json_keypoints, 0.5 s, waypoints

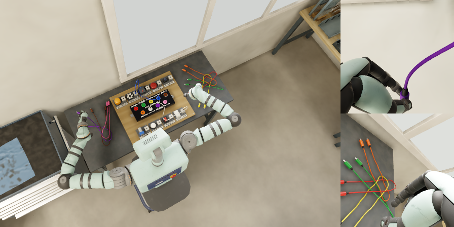R 358 -500 1062, -17 -19 -97, 77 -64 0, 11, tips 13 23 104, 13 55 105, 5 37 63. L 588 297 1035, 73 29 -62, -60 71 -38, 2, tips 13 -29 104, 14 -49 105, 6 -38 53. Base. Camera -148 141 2694, 26 -22 -94, -47 -88 7
{"right": {"points": [377.8, -476.6, 1177.6, 345.9, -490.0, 1061.6, 369.4, -509.8, 1061.5], "thumb": [12.8, 22.9, 104.2], "index": [12.6, 55.5, 105.4], "middle": [5.2, 36.7, 62.8]}, "left": {"points": [500.4, 262.8, 1109.4, 581.8, 304.7, 1031.1, 594.7, 289.4, 1039.3], "thumb": [13.1, -29.1, 104.3], "index": [13.7, -49.1, 105.5], "middle": [5.7, -37.7, 52.7]}, "base": [0.0, 0.0, 0.000]}

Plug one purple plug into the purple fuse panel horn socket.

{"right": {"points": [378.1, -476.9, 1177.2, 346.3, -490.4, 1061.3, 369.6, -510.0, 1061.2], "thumb": [12.7, 22.5, 104.2], "index": [12.9, 55.8, 105.8], "middle": [5.1, 36.7, 63.1]}, "left": {"points": [480.5, 284.3, 1226.3, 582.3, 306.1, 1165.8, 591.2, 295.5, 1180.3], "thumb": [16.3, -51.2, 94.2], "index": [17.4, -27.9, 95.3]}, "base": [0.0, 0.1, 0.000]}
